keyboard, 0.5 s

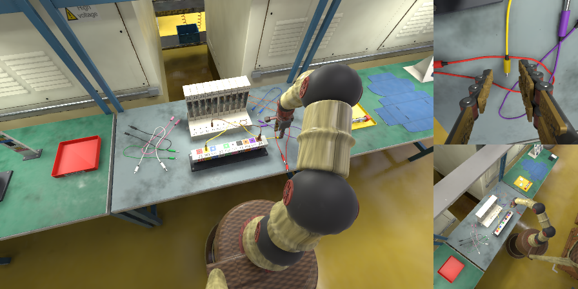R 363 846 591, 19 98 11, -10 -9 99, 39. Base. Camera 925, 0 86 52, 100 0 0

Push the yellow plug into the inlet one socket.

> f5 e1
